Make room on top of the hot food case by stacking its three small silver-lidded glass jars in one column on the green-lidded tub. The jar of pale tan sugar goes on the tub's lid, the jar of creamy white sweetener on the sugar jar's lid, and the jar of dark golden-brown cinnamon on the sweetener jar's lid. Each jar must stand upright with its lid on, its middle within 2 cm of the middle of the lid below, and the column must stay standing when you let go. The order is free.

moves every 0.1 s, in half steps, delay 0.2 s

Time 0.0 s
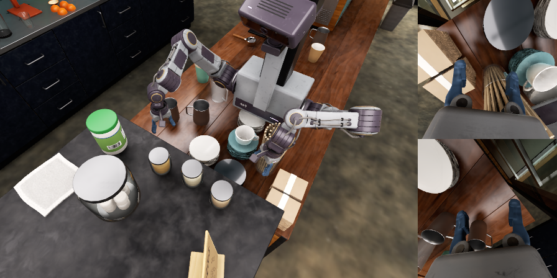C555 R459700404504599490414498449072e479636464 L557700364482598500472495596072e625636370

hold
R500498500 L500498500
R500492500e500492500 L500492500e500492500
R500482500e500482500 L500482500e500482500
R500470500e500470500 L500470500e500470500
R500460500e500460500 L500460500e500460500
R500450500e500450500 L500450500e500450500
R500440500e503442499 L500440500e499442502
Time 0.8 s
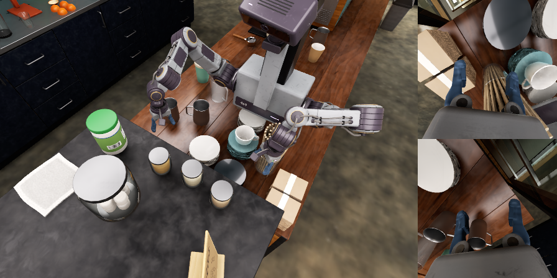C555 R459697404504599490414498449072e480634464 L557697364482598500472495596072e625634370

R500430500e505436498 L500430500e500438504
R500432500e503438499 L500432500e500438504
R500434500e503440499 L500434500e501438503
R500440500e501440498 L500440500e500440500
R500440500e500440500 L500440500e500440500
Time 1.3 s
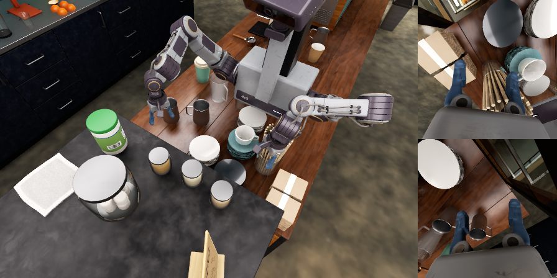C555 R459685404504599490414498449072e480623464 L557685364482598500472495596072e625624370

R500442500e500440500 L500440500e500440500
R500444500e500442500 L500444500e500442500
R500446500e500444500 L500446500e500444500
R500446500e500446500 L500448500e499446497
R500442500e500444500 L500444500e500444500
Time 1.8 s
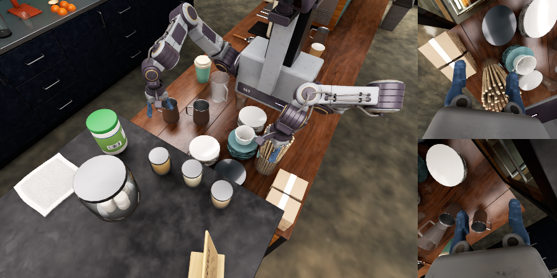C555 R459673404504599490414498449072e480612464 L557673364482598500472495596072e625612370

R500442500e500444500 L500442500e500444500
R500444500e500444500 L500442500e500444500
R500446500e500444500 L500444500e500444500
R500446500e500444500 L500446500e500444500
R500442500e500442500 L500444500e500442500
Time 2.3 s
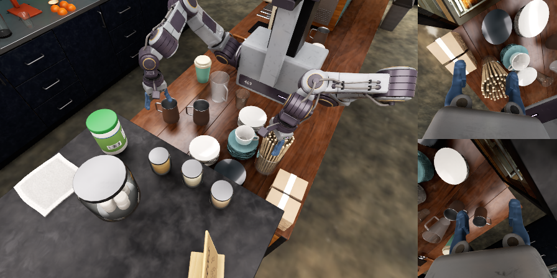C555 R459662404504599490414498449072e480601464 L557662364482598500472495596072e625601370

R500442500e498442499 L500444500e500442500
R500442500e500442500 L500442500e500442500
R500444500e498444499 L500444500e500444500
R500444500e500444500 L500444500e500444500
R500444500e500444500 L500444500e500444500
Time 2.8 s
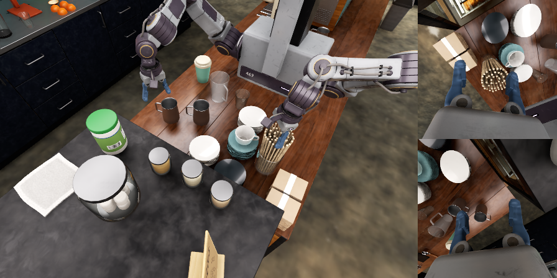C555 R459651404504599490414498449072e480590464 L557651364482598500472495596072e625590370

R500444500e500444500 L500444500e500444500
R500446500e500444500 L500444500e500444500
R500444500e500444500 L500444500e500444500
R500444500e500444500 L500442500e500444500
R500442500e500444500 L500444500e500444500
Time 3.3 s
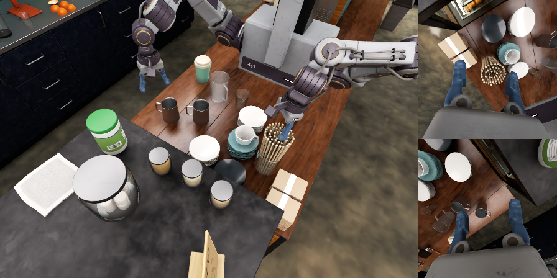C555 R459640404504599490414498449072e480577464 L557640364482598500472495596072e625577370

R500444500e500444500 L500444500e500444500
R500446500e498444499 L500448500e499444497
R500452500e496446500 L500452500e500446496
R500460500e493452501 L500460500e499452493
R500472500e496464500 L500470500e500464496
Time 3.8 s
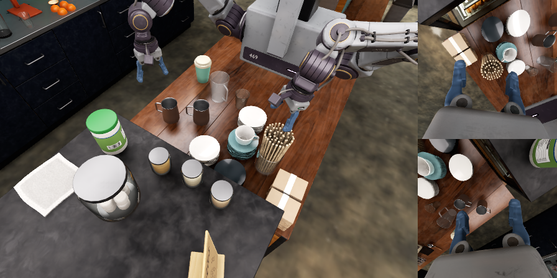C555 R459629404504599490414498449072e480566464 L557629364482598500472495596072e625567370

R500482500
hold
R500496500
hold
hold
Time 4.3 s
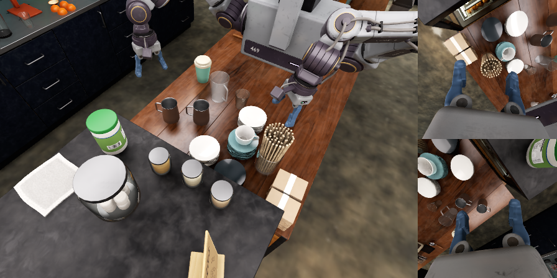C555 R459625404504599490414498449072e479562464 L557626364482598500472495596072e625562369

hold
B499507509
B496521525
B493536543
B491544552
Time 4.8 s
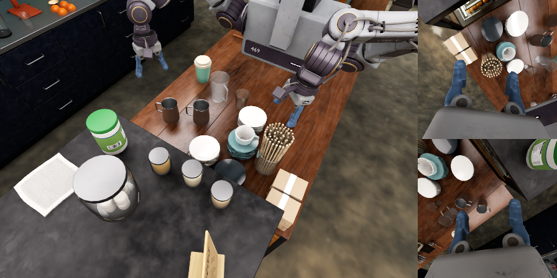C555 R461625402504599490415498448072e480562463 L560625363481598500470494595072e626562370

B492541549
B494530536
B498514517
hold
hold
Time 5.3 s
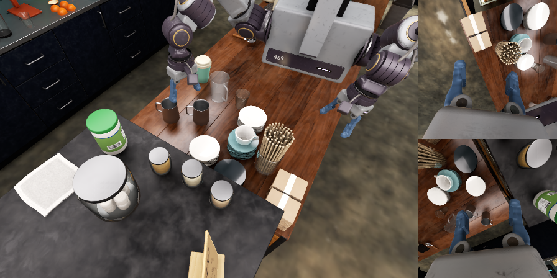C555 R489625378505599490424498435072e498562441 L593625355482598497456495590072e657562372

hold
hold
hold
hold
R502504486497506507500
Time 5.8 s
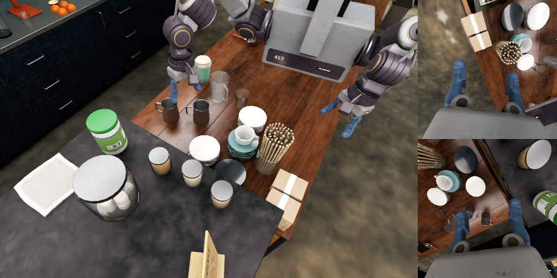C555 R488625379505599490424498435072e499562441 L592625355482598497456495590072e658562373

R505512469494512515500
R514522443484520526500
R525532419473528532500
R543542397458538532500
R560550382440544526500
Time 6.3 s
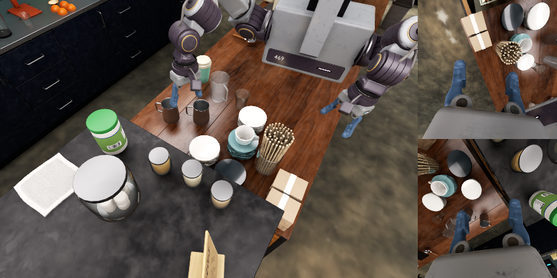C555 R489627373496599486420489441072e499562439 L592625355482598497456495590072e658562373

R579552380425546511500
R590552384417546496500
R597550398412546481500
R597546414413544470500
R593544427415542460500
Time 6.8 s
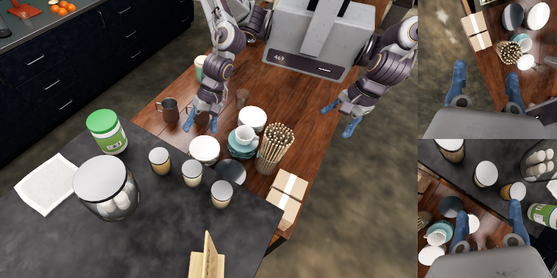C555 R501637352475585454411461477072e500566429 L592625355482598497456495590072e658562373

R585540441420538454500
R574534456431534454500
R558528468442528457500
R542520479457520468500
R527514488471514476500e492542479
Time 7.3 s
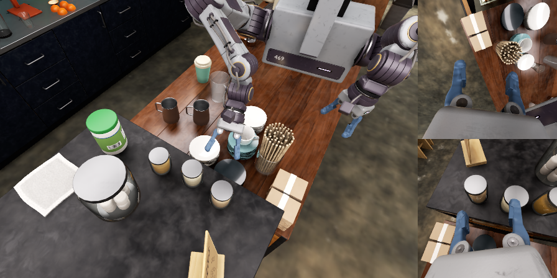C555 R517645338475558422403483519072e500576418 L592625355482598497456495590072e658562373

R516508494
hold
R503502499495500498500
R500502500498500499500
hold
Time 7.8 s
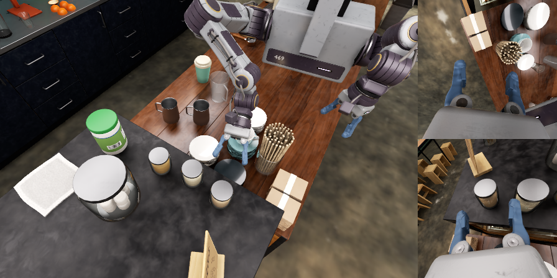C555 R521647336476548416404500528072e499583414 L592625355482598497456495590072e658562373

hold
hold
R498512490e495516496
R496526479e491534492
R492546464e495548481
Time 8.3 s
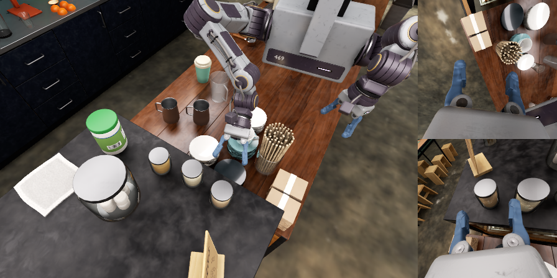C555 R521648336476547415404500528072e499584413 L592625355482598497456495590072e658562372

R490560452
R488568442
R486568437
R485556439
R487542444
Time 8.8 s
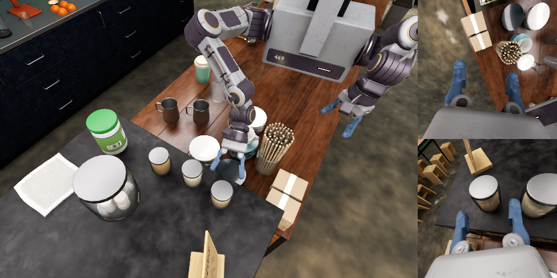C555 R519657328475547416404500528072e499591410 L592625355482598497456495590072e658562373

R488530453
R491522461
R494514473
hold
hold
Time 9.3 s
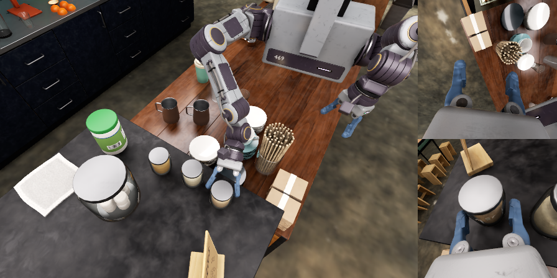C555 R517665318475547415404500528072e503599404 L592625355482598497456495590072e658562373

hold
hold
R500500500499500502460
R500500500499500502460
R500500500500500500460
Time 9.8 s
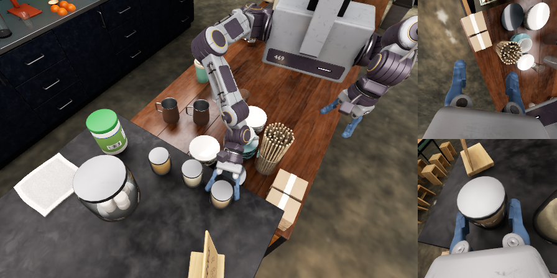C555 R517665317476547415404500528072e504600404 L592625355482598497456495590072e658562373

R500500500500500500460
R500500500500500500460
R500500500500500500490
R500500500500500500490
R500500500500500500490
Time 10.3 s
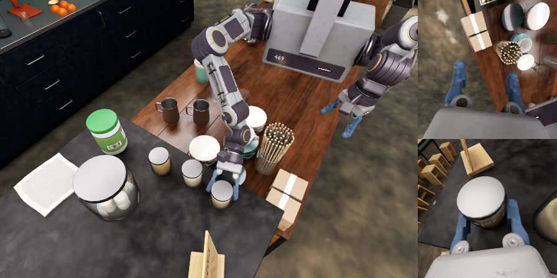C555 R517665317475547415404500528064e504600404 L592625355482598497456495590072e658562372

hold
hold
hold
hold
hold
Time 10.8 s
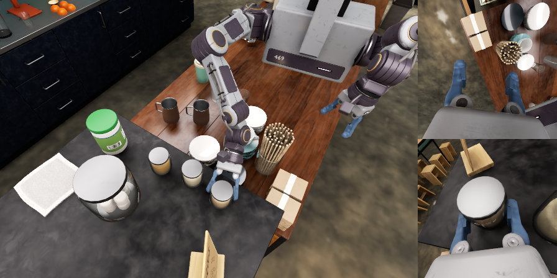C555 R517665317475547415404500528064e504600404 L592625355482598497456495590072e658562373

hold
R497500501
hold
hold
hold
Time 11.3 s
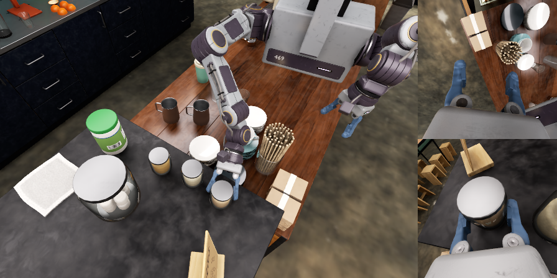C555 R517665317475547415404500528064e504600404 L592625355482598497456495590072e658562373

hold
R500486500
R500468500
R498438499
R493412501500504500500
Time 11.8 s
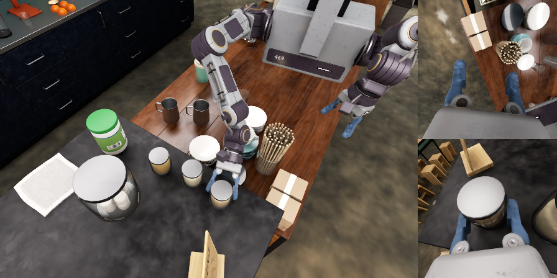C555 R516665317475547415404500528064e504599404 L592625355482598497456495590072e658562372

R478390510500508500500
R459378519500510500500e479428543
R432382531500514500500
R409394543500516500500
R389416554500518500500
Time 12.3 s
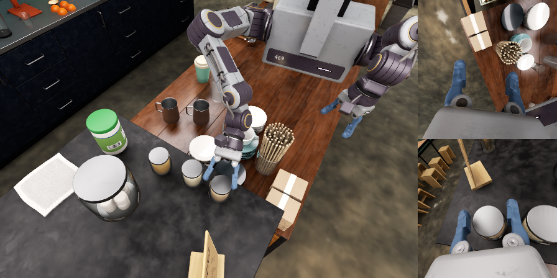C555 R513647319473547416405500531065e501590408 L592625355482598497456494590072e658562373

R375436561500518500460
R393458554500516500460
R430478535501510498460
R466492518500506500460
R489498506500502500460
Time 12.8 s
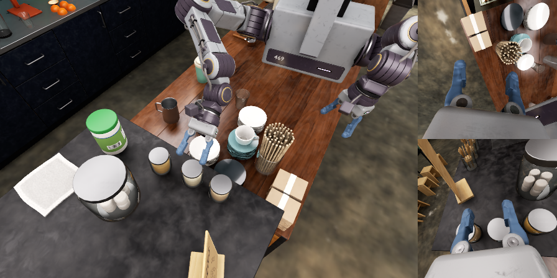C555 R493632329464547419409500541047e492582423 L592625355482598497456494590072e658562373

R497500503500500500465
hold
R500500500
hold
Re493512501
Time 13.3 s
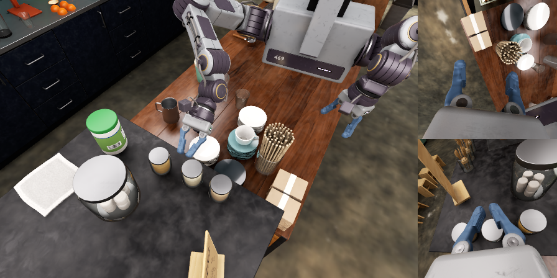C555 R490632331463547420409500542003e490582426 L592625355482598497456495590072e658562373

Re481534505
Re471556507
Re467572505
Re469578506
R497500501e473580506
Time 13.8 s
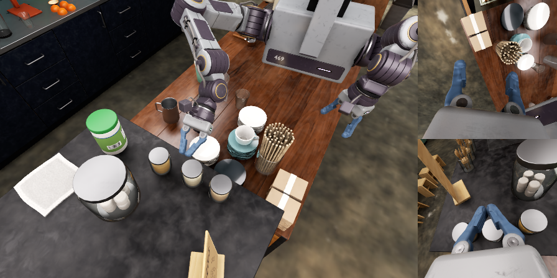C555 R490632330463547420409500542000e488585426 L592625355482598497456495590072e658562373

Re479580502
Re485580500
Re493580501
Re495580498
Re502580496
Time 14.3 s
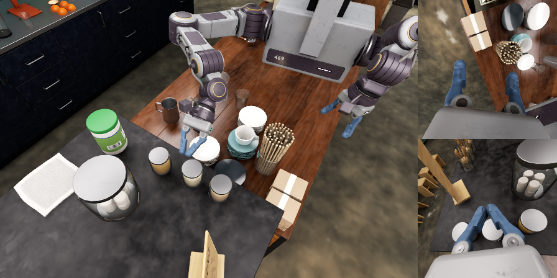C555 R490632330463547420409500542000e483600427 L592625355482598497456495590072e658562373

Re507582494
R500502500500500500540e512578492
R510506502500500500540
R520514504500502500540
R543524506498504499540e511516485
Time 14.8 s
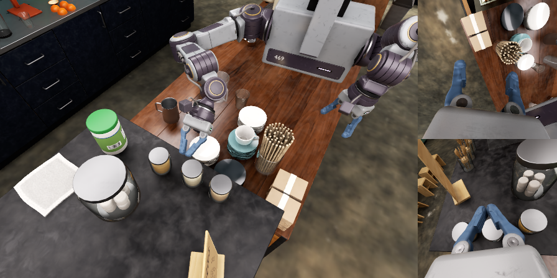C555 R490632330463547420409500541000e484616426 L592625355482598497456495590072e658562373

R564534508498508499540
R585548511500512500540
R599556513500518500540
R602552512499518502537e589578427
R596548511499518502500e613622442
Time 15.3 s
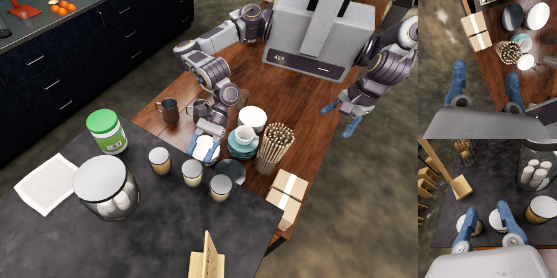C555 R500638332460547421411500546040e487621422 L592625355482598497456495590072e658562373

R585546511500516500500e617632466
R578548512501516498500e603612484
R572548514503516499500e577578494
R564540513502512501500e551546498
R551530509502508501500e530524500
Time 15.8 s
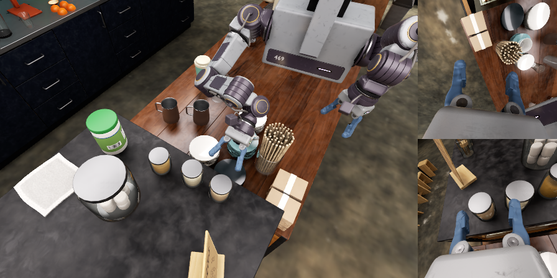C555 R518647334452547426416500555072e505640412 L592625355482598497456495590072e658562373

R530518507
R516508503500502500500
hold
hold
hold
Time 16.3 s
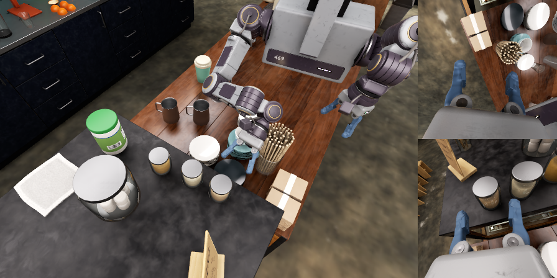C555 R526652335448547429419500559072e512646411 L592625355482598497456495590072e658562373

hold
hold
hold
R496510494
R491520485
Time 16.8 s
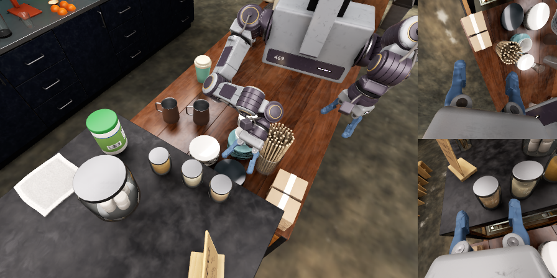C555 R526652335448547429419500559072e512646411 L592625355482598497456495590072e658562373

R481536474
R474548465
R464552458
R459550454
R460540456
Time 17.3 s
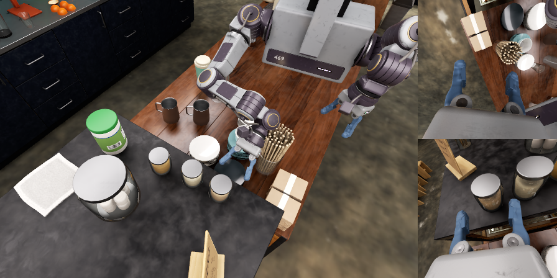C555 R524657331448547429419500559072e507639409 L592625355482598497456495590072e658562373

R467530461498500499500
R473522466
R479516473
R486510481
hold
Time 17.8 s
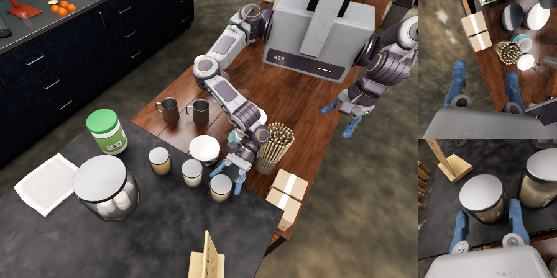C555 R517664323447547429419500559072e503627406 L592625355482598497456495590072e658562373

hold
hold
hold
R500500500500500500460
R500500500500500500460
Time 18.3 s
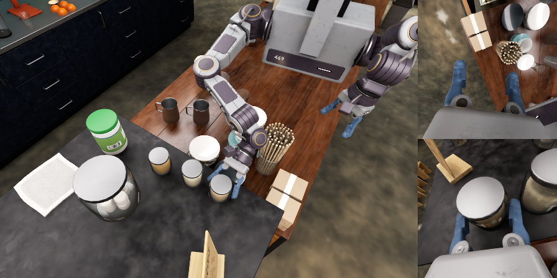C555 R516665322448547428419500559072e503625406 L592625355482598497456495590072e658562373

R500500500500500500460
hold
R500500500500500500460
R500500500500500500490
R500500500500500500490
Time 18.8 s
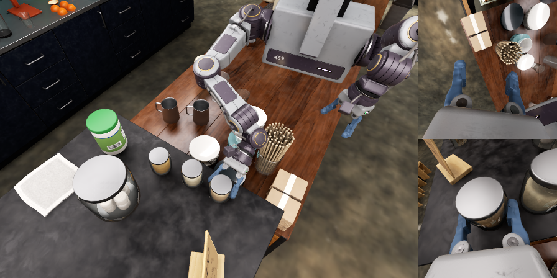C555 R516665322448546428419500559065e503625406 L592625355482598497456495590072e658562373

R500500500500500500490
hold
hold
hold
hold
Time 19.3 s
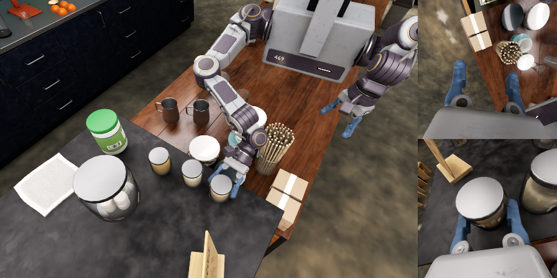C555 R516665322448546428419500559065e503625406 L592625355482598497456495590072e658562373

hold
hold
R503498499
hold
hold
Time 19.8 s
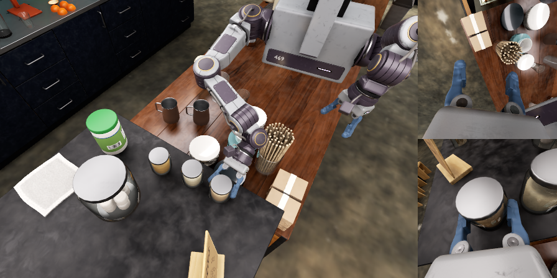C555 R516665322448546428419500559065e503625406 L592625355482598497456495590072e658562373

hold
hold
R500486500
R500468500
R497440501
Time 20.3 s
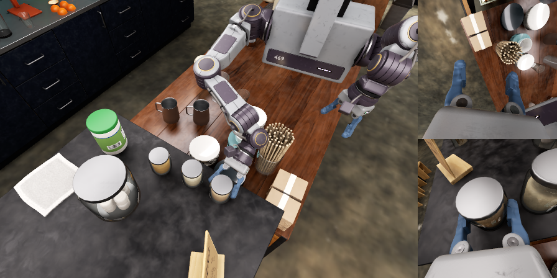C555 R516665322448547428419500559065e504625406 L592625355482598497456495590072e658562373

R495414502
R479390508500500500500
R460378515
R433382528
R409392539500500500500
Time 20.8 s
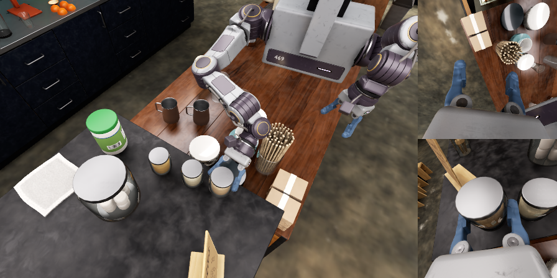C555 R515651322448547428419500559065e503625406 L592625355482598497456495590072e658562373

R388414547e436474546
R374432554499498502500e419454569
R366450557e406438590
R362462562500498500500e408442606
R361470563
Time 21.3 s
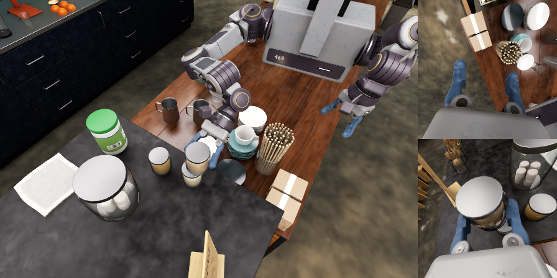C555 R494633331449546428418500558065e491619416 L592625355482598497456494590072e658562372

R361476563501498498500
R362478562
R364480561
R375482557499498502500
R389484550
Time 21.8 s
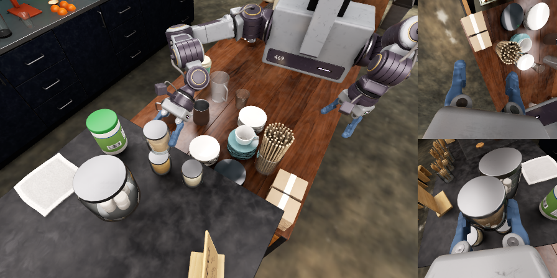C555 R470628342450548428418500557065e480614433 L592625355482598497456494590072e658562373

R413488538
R438492527
R462496516
hold
hold
